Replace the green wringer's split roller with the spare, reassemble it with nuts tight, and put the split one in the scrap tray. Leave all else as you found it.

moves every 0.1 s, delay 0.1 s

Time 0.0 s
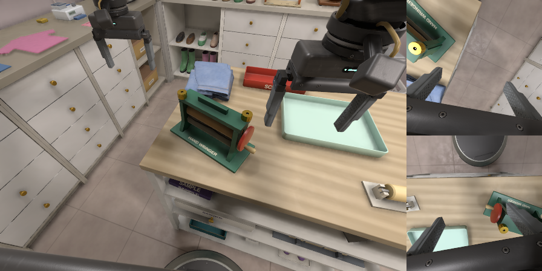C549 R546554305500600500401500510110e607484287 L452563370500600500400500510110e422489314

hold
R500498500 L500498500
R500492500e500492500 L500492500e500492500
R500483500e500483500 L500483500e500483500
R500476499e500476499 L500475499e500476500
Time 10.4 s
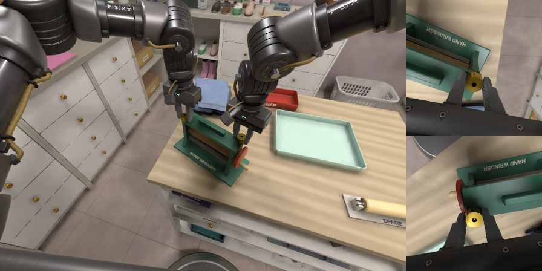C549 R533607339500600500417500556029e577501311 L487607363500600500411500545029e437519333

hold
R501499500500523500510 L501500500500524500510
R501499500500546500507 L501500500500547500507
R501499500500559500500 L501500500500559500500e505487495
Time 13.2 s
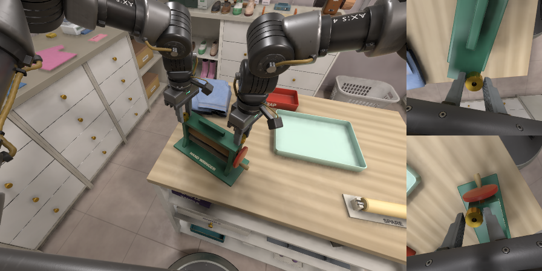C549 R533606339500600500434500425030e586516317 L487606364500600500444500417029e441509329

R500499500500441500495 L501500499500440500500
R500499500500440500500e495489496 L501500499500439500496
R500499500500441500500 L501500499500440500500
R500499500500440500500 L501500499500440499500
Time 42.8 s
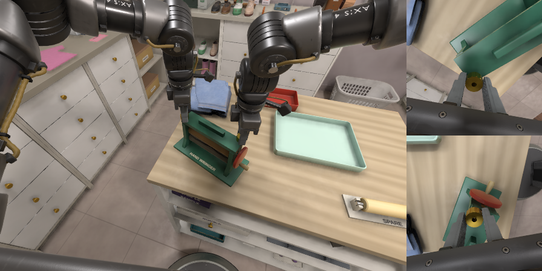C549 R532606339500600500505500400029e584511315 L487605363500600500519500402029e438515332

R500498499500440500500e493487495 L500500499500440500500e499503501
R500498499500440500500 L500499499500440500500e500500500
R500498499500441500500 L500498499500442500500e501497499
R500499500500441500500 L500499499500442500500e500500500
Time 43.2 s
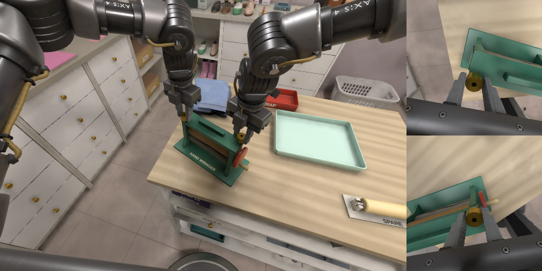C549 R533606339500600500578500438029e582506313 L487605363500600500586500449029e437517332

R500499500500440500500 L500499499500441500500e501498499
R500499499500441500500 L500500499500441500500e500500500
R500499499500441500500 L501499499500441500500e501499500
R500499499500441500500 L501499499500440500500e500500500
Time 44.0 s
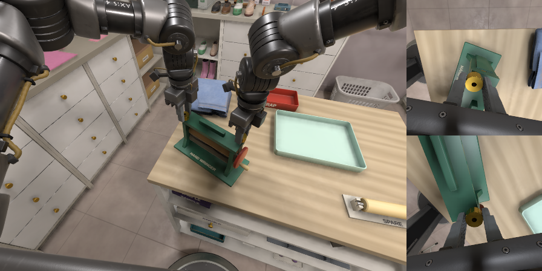C549 R533605339500600500555500583029e578500311 L487605363500600500543500590029e437517332

R500499499500440500500e503502501 L501499499500440499500e500499500
R500498500500441500500 L501499500500441500500e500500500
R501499499500441500500e499498499 L501499499500442500500e500499499
R500499500500440500500e501500500 L501499499500441500500
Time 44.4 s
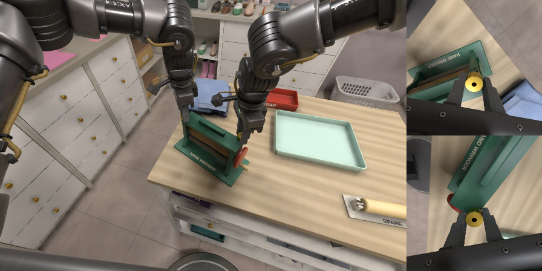C549 R533605339500600500475500597029e577500311 L487605363500600500462500593029e437517332

R500500500500444500500 L501498500500444499500e499499500
R500500500500464500500 L501499500500463500500
R501499499500485500500
hold
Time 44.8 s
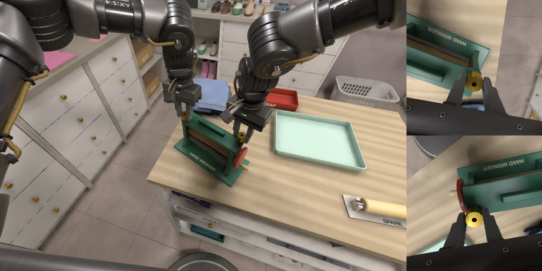C549 R532605339500600500417500556029e577500310 L487605363500600500411500545029e437517332

L500500500500500499500
R500500500
hold
R500496500500500500490 L500496500500500500490
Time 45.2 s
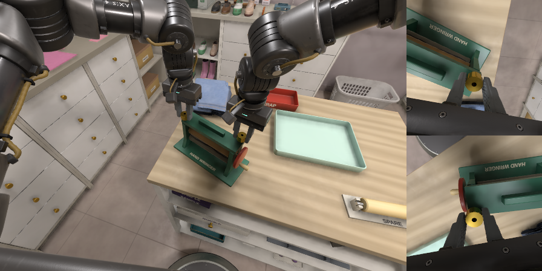C549 R533605339500600500416500555029e577500310 L487605363500600500410500543029e436517332

R500489500 L501490500
R502480499 L500481498
R507473498 L498473495e498479491
R516477495500502500500 L494475488500501500500e492480491
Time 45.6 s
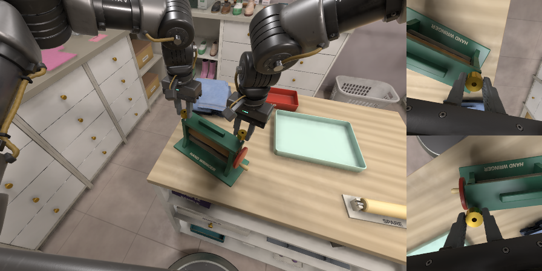C549 R533601339500600500416500555028e577497308 L487601363500600500410500543029e436515331

R527489492500503500500 L490487479500502501500
R538505490500504500500 L486506471500503501500
R545516490499504500500e544513498 L484522467500504500500
R545526490499505500500e546524502 L484534467499505500500
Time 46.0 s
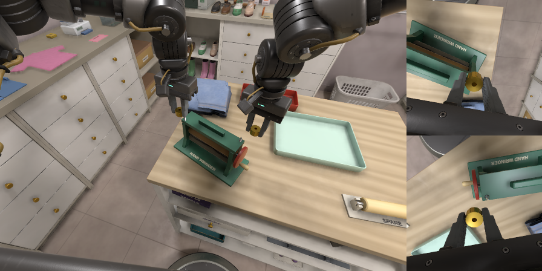C549 R543596337500600500418500557028e587493304 L483596356500600500411499545029e430510329

R541535490500505500500e543533506 L485541470499505500500
R533542492500505499500e534540510 L487545473499505500500
R524549494500505499500e529546513 L488547475500505500500
R515553496500505500500e519550515 L490549480500504500500
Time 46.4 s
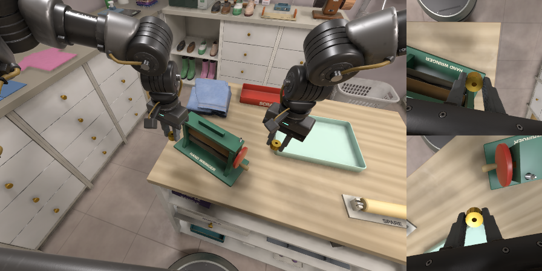C549 R560612333500600500423500564028e607511308 L476614342500600500415500552029e421522332

R509554498500504500500 L493551487500503500500
R505552499 L496550493
R502548499 L498545496
R500539499 L500535499e503525505
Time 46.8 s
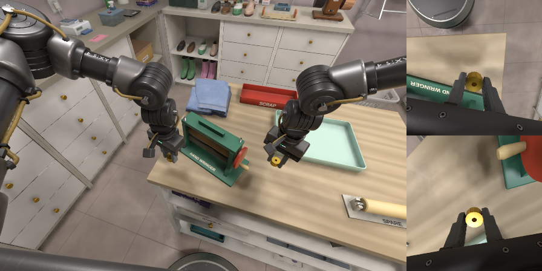C549 R564631332500600499426501567028e609525312 L474632337499600500417500555029e421534335

R499526499 L501524500e503516503
R499516500e502519502 L500515500e502510502
R500508500e507516499 L500508499e500506501
R500503500e506511499 Le499502500
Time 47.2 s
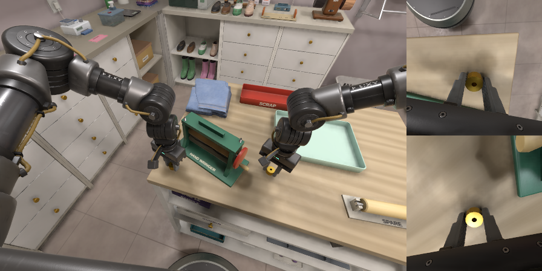C549 R564644332500600499426500567028e608535315 L474644337499600500416500555029e423542336

R500500500e501503500 L500501500
hold
hold
hold
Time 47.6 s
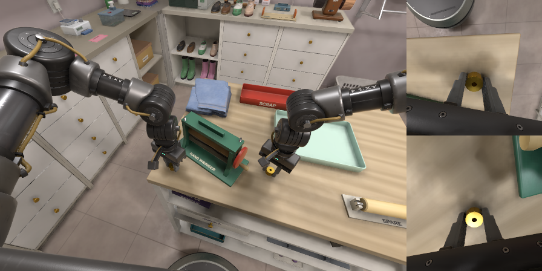C549 R564645332500600500426500567028e609538315 L474645337500600500416500555029e423543337

L500500500
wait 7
R500501500500500500514 L500500500500500500513
hold
hold
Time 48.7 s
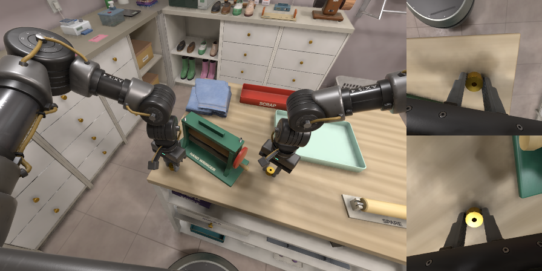C549 R564645332500600500426500567028e610538315 L474644337500600500416500555030e423543337

hold
R500498500 L500498500
R500492500 L500493500
R500483500 L499486500
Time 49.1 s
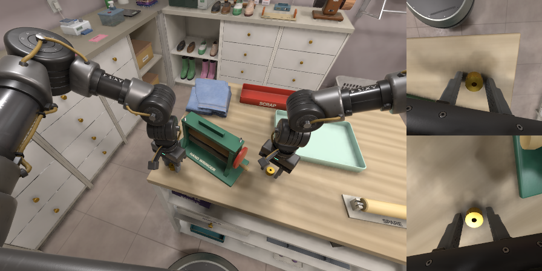C549 R564644332500600499426500567042e610537315 L474644337499600500416500555042e423542336

R500470500 L499473500
R499457500500502500500 L499463500500502500520
R497448500500509500500 L499462500500510500500
R495447501500517500500 L498468500500519500500
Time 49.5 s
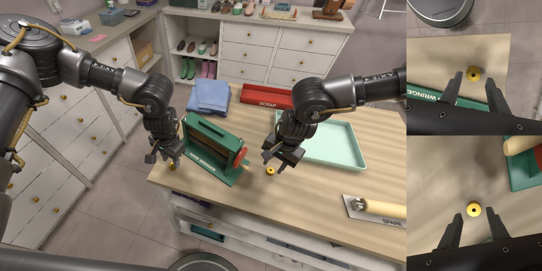C549 R564633332500600500426500568042e611530312 L474635337500600500417500556042e421535335

R491447503500525500500e496464489 L495472502500530500500e494474493
R486449505500530500494e490465492 L492473505500537500500e492473491
R477452508500533500500 L489474506500542500500e490474490
R469459511500534500500 L488475506500543500500
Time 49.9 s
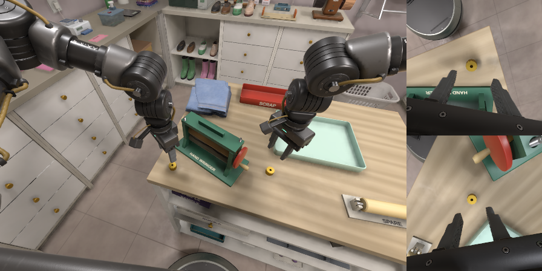C549 R560612333500600500451500587042e610515308 L472622338500600500444500583062e418525332

R460470514499534500500 L486476507499543500500
R453481517499534500500 L486476508499544500500
R449492519500534500500 L485476509500544500500
R448497519500534500500 L486476508500543500500e491480488
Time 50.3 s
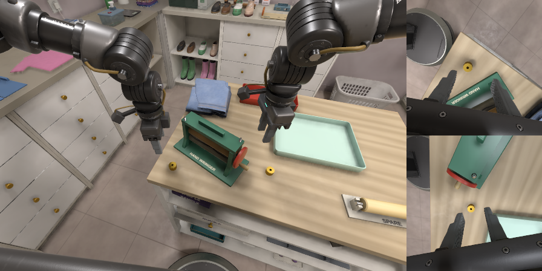C549 R545599339500600500497500600036e597509311 L467612341500600500501500600062e413516328

R449500518500534500500e448505513 L487477507500539500500e492480488
R449501518500533500500e445501508 L489479506500534500500
R452502518501529500500e447502505 L491483505501522500500
R455503516501523500500 L492487504501512500500
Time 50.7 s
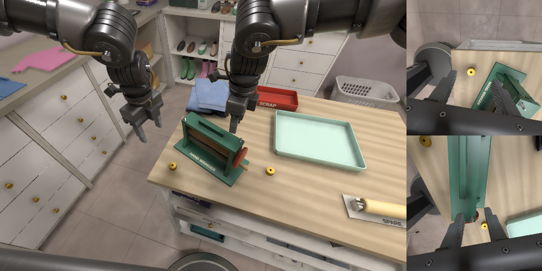C549 R522598347500600499548501588036e570511317 L461602344500600500557500582062e408508322

R467504512501514500500 L495493502500505501500
R480503508
hold
R499500500
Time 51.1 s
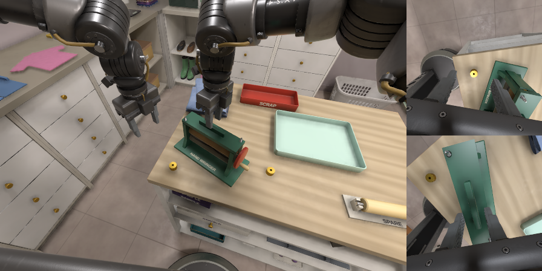C549 R511599351500600500562500578036e561513317 L460599345500600500563500578062e408506322

hold
hold
R500501500
R500504501
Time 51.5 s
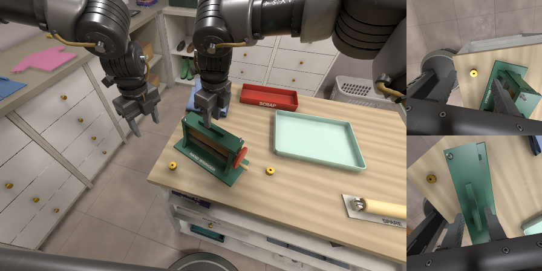C549 R510599351500600500562500578036e559513317 L459599345500600500562500578062e407506322

R500508501
R500513500
R500517500
R500516500
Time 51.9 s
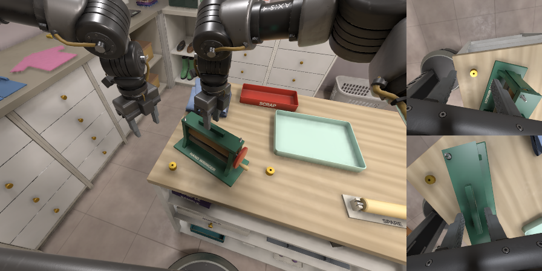C549 R509602351500600500562500578036e559515318 L459599345500600500562500578062e407506322

R500512500
R500506500
hold
hold
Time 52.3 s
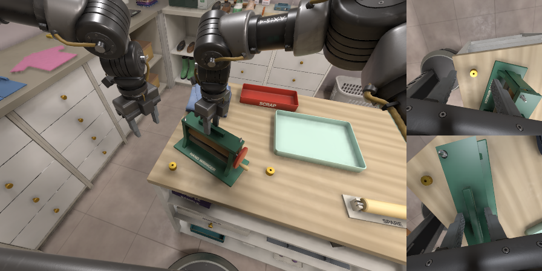C549 R510607351500600500562500578036e559518319 L460599345500600500562500578062e407506322

R500499499500501500464
hold
R500500500500500500500
hold
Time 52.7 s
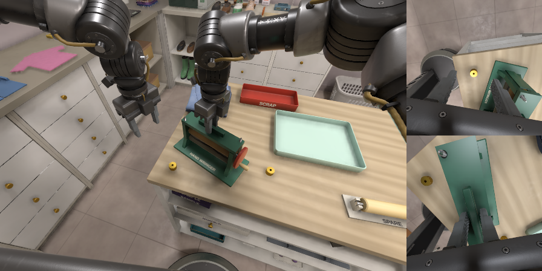C549 R510607351500600500563500578015e559518319 L460599345500600500562500578062e407506322

hold
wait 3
R500493500
R500484500
R500470500
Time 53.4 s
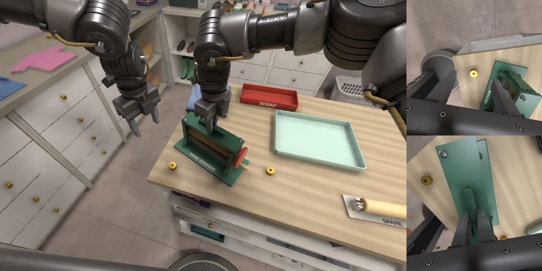C549 R510605351500600500562500578013e559517319 L460599345500600500562500578062e407506321

R500459499 L501499499
R501453500e496466484 L506498499
R503455502500501500500e495466483 L513498500
R512465508500504500500e500476487 L526498501
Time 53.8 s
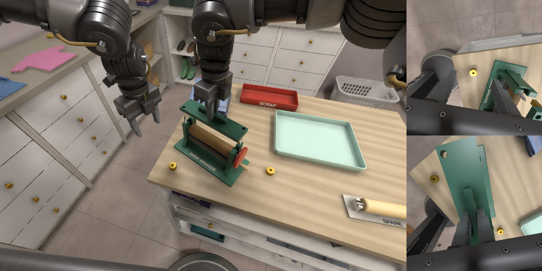C549 R510591352500600500562500578013e559509315 L461599345500600500562500578062e408506322

R521477516500508500500e506489494 L538497502
R534492525500514500500e512500501 L547497502
R541500531500518500500e514507505 L551497503
R545505534500520500500e514511507 L553499503
